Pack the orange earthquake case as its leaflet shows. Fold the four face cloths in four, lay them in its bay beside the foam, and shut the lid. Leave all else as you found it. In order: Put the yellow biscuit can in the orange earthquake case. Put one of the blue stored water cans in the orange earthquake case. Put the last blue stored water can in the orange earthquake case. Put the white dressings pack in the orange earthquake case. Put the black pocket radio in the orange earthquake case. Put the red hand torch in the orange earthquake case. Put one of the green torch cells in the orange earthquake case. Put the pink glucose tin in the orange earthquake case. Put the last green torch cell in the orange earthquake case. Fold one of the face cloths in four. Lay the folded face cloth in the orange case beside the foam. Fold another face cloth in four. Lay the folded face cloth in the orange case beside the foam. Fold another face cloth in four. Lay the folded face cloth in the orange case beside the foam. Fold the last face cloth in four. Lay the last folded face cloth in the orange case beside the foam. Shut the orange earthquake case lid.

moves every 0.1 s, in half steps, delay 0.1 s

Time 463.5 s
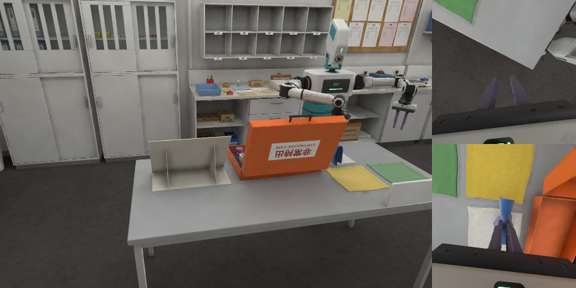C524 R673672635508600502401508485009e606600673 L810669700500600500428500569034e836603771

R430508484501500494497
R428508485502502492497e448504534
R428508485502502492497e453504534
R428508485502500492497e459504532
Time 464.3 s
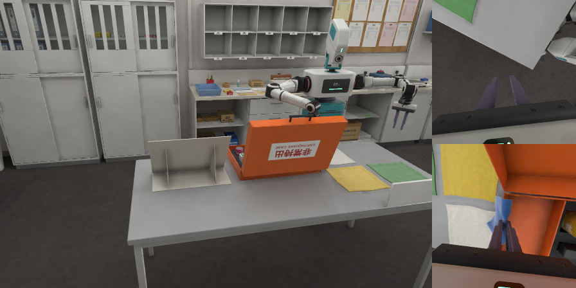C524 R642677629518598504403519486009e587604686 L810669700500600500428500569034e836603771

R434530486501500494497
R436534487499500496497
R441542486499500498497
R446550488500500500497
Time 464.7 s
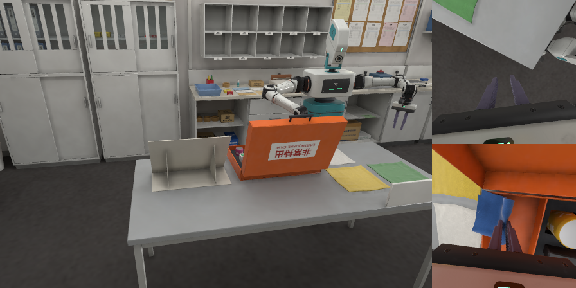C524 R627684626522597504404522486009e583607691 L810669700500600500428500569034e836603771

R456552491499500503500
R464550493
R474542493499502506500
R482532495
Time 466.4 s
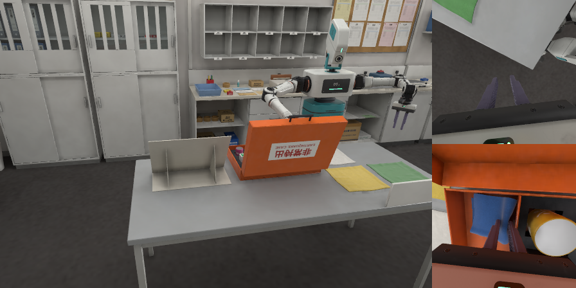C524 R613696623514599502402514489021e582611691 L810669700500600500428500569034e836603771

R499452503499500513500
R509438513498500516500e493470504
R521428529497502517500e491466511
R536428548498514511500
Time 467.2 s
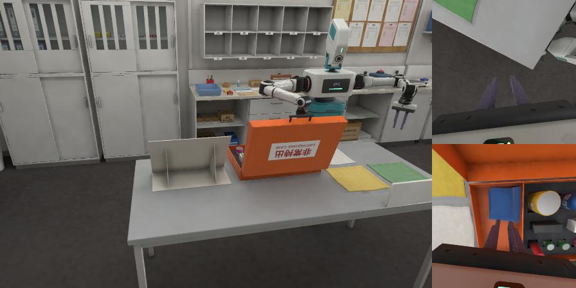C524 R620673634500600499400500501021e578602696 L810669700500600500428500569034e836603771

hold
R501500502
hold
R504500502500504500526 L491502497500502500514
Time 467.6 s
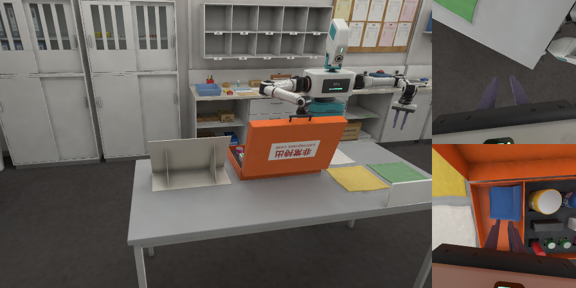C524 R621673634500600500400500501021e578602696 L810669700500600500428500569034e836603771

R512502507500512500500 L471502493500504500500
R520502513500518500500 L450504485500508500500
R528502520500526500500 L431506479500512500500e498478446
R531504522500530500500 L420508476500514500500e495474431
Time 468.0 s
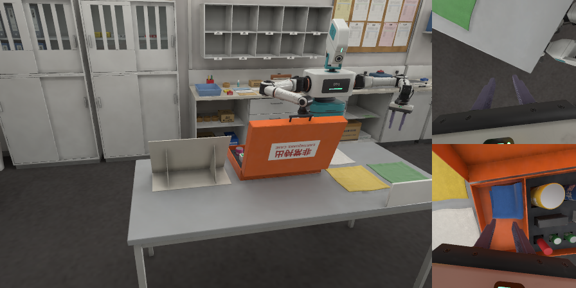C524 R624673636500600500401500512047e578602696 L802670698500600500431500572048e836602766

R533504521500532500500 L419506475500516500500e492476426
R533504521502532499500 L417508476500516500500e488482424
R531504522502530499500 L417508476498514501500e484484424
R531502522500530500500 L417506476498514501500e479484425
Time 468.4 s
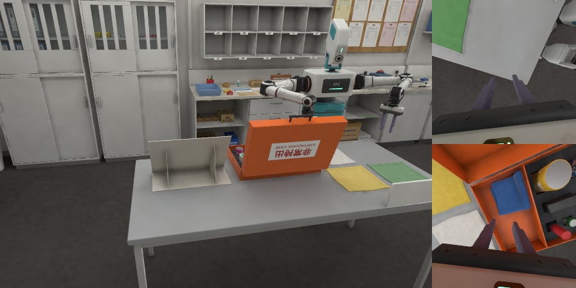C524 R631674641500600500406500535047e579602695 L784671693501600500440500580048e834596750

R533502521500532500500 L418506477499516503500e469482420
R533502521500532500500 L418508477501516502500
R533502521499530498500 L419506475500514500500
R531504522501530497500 L417506476498514501500
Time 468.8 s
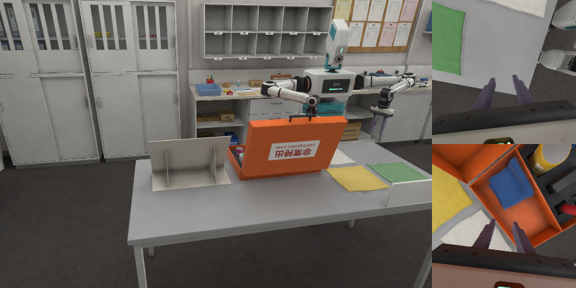C524 R638674645499600500417500556047e580602693 L766673688501600501450500586048e827593732

R531504522502532499500 L417506476499514503500
R534504523500532500500e513492487 L418508477499514503500e448496431
R533504521500530500500 L420510476498516501500e439494433
R530508521500530500500 L421514475498514501500
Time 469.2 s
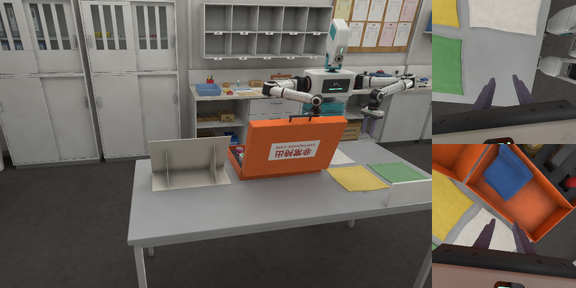C524 R646675650500600500433500574047e582602691 L747674683500600500459500591048e816592715

R529520522502532499500 L421522475498512501500
R526528521502532499500 L425530473498512501500
R523532521500530500500 L426534475500512500500
R523534521499530498500 L427534474501512502500
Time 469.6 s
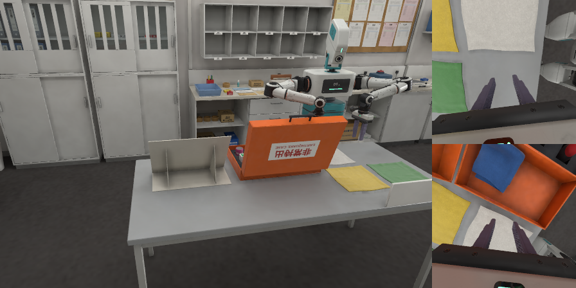C524 R652680655500600500453500588047e585603688 L730680678501600500468500595048e801594702

R525534520499532498500 L427536474499512503500e433520463
R522536519500530500500 L429538475498512501500
R518540517500526500500 L429538475498510501500
R512548511500520500500 L442542481498508501500
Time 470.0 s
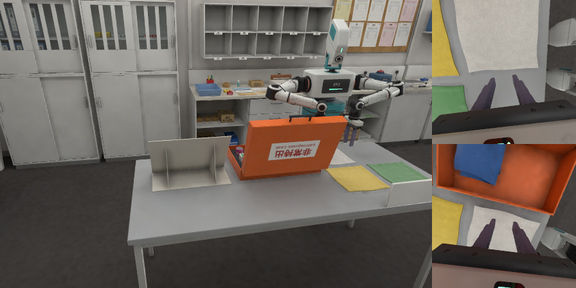C524 R657688659500600500474500597047e588606685 L714688672501600501477499597048e785599693

R508554504 L465550487498506501500
R503552501 L483552492
R500544500e505512497 L493544497
R500534500e503508498 L500536500
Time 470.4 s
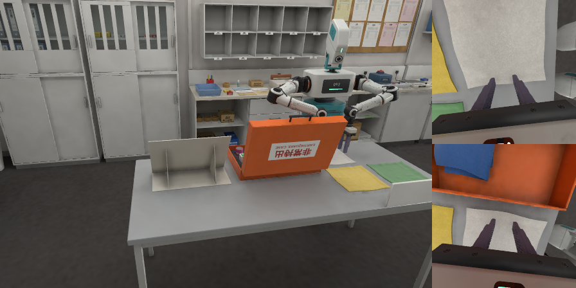C524 R658699660499600500480500598047e590611684 L707699670500600501480499598048e776607690

R500526500499500498500e500506500 L503528501
R500520500 L500520500
R502514499 L500514500
R500508500 L500508500
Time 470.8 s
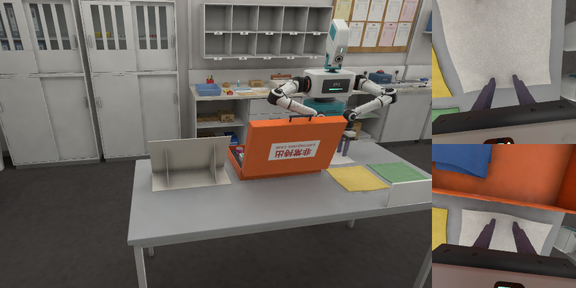C524 R658704660500600500480500598047e591612683 L707704670500600500480500598048e775610690

hold
L500506500
hold
hold
R500506500500500500493 L500504500500500500493
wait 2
R500504500502500499504 L500506500500500500504
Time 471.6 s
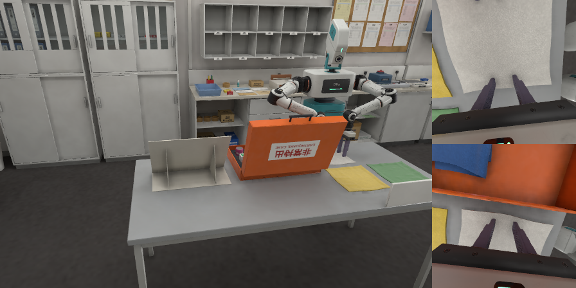C524 R658704660500600499480501598047e591612683 L707704670500600500480500598048e775611690

R498504501502500499493 L502506499500500500493
R498506501500500500500
hold
R499504503501500502504 L501506502500500500504
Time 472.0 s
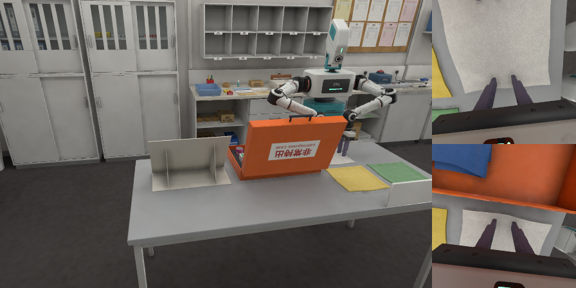C524 R658704660500600500480500598041e591612683 L707704670500600500480500598042e775611690

L501504502502500499504
R500506500500500500493 L501504502502500499504
hold
hold
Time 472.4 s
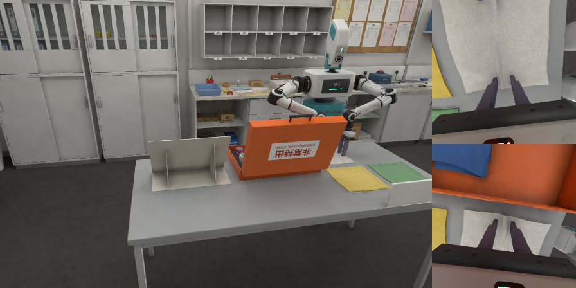C524 R658704660500600500480500598035e591612683 L707704670500600500480500598034e775611690

L503506501500500500493
R498504501500500500493
L503506501502500499493
R498506501502500499493
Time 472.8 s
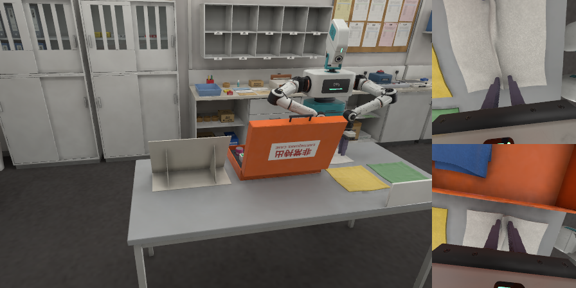C524 R658704660500600499480501598020e591612683 L707704670500600499480501598022e775611690

L501506502500500500494
R498504501501500502495 L501506502500500500500
L503506501502500499496
R498506501500500500496
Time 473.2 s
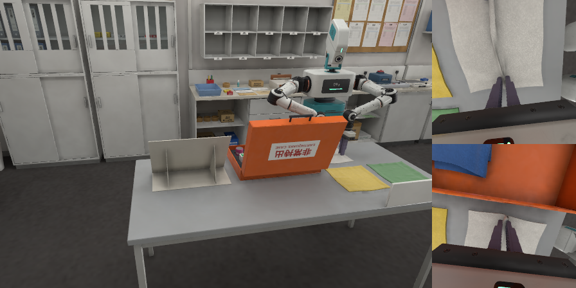C524 R658704660500600500480500598010e591612683 L707704670500600499480500598010e775611690

hold
hold
L503506501500500500497
R498504501501500502497 L503506501500500500504
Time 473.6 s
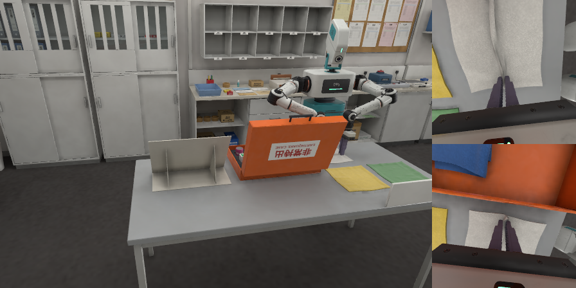C524 R658704660500600499480501598009e591612683 L707704670500600500480500598007e775611690

R498504501501500502504
R498506501500500500504
hold
hold
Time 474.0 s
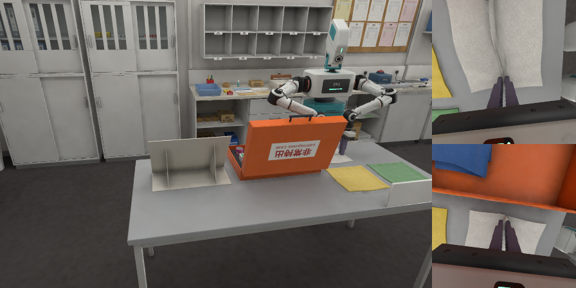C524 R658704660500600499480501598007e591612683 L707704670499600500480500598007e775611690

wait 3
R499494498 L503494498
R499480496 L504480495e499480498
R500464493 L503464491
R501454487501500502504 L502454489
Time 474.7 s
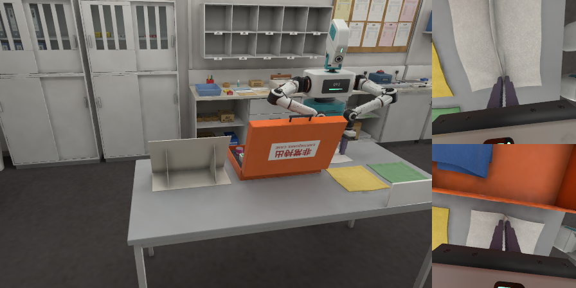C524 R659703660500600500480500598006e591612683 L707702669500600500480500598007e775609690

R502452482 L505452485
R505454478 L507454478
R505456475500500500500 L507456474
R506458472 L507458471
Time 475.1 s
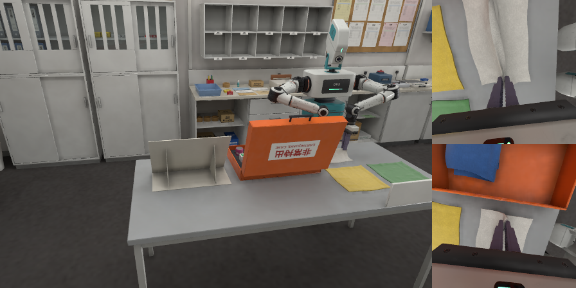C524 R659692656500600500480500598006e591608683 L708692666499600500480500598007e776604690

R506460470 L506460470
R505460468 L508460468
R505462468 L508462468
R506464465 L507464467
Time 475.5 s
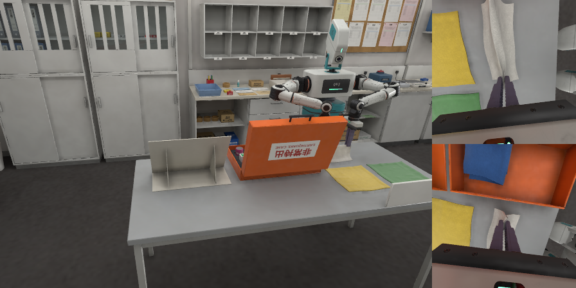C524 R660683649500600500480500598006e593605681 L709683659500600500480500598007e776600691

R507468467 L507468467
R506470470 L506472470e490482499
R505476475 L506478477
R503482483 L505482482
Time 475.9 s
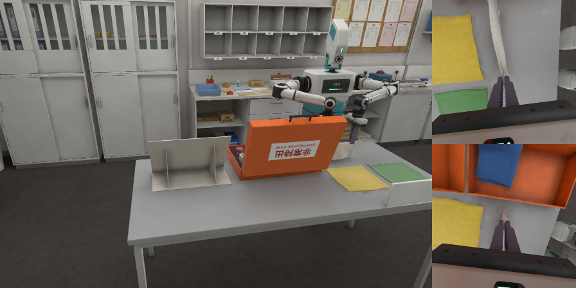C524 R662676642500600500480500598006e596602679 L711676652500600500480499598007e775597690

R502492492 L503490491
hold
hold
hold
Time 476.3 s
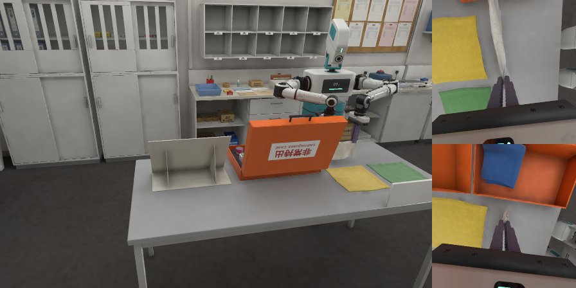C524 R662673640500600500480500598006e598601678 L711673650500600500480500598007e774596690

hold
hold
hold
hold
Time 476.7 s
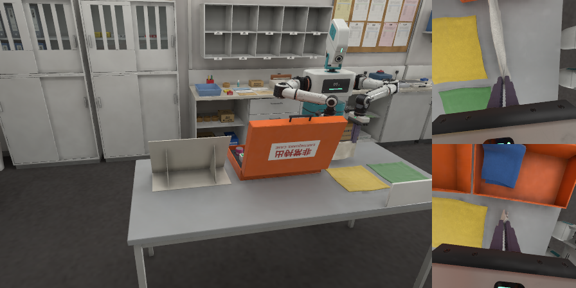C524 R662673640500600500480500598006e598601678 L711673650500600500480500598007e774596690

R499506498494500499500 L500506500496500498500
R499512498492500498500 L500514500491500497500
R498520504486500497500 L499520503486500497500
R498526508483500497500 L500524507483500497500
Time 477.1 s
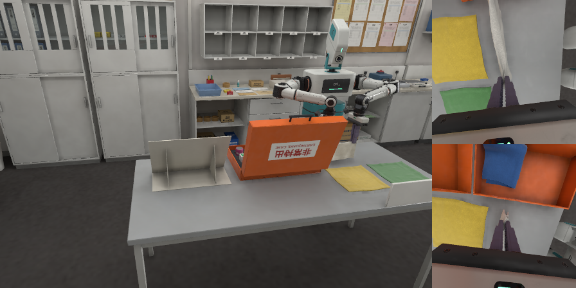C524 R662675640501600497480503598006e596602679 L711675650501600497480503598007e774596690

R497528517483500497500 L498528518483500497500
R492528524486500497500e473506520 L496530527486500497500
R492530532489500498500e474506519 L494530530488500496500
R493530533489500498500e476508518 L493530533488500496500
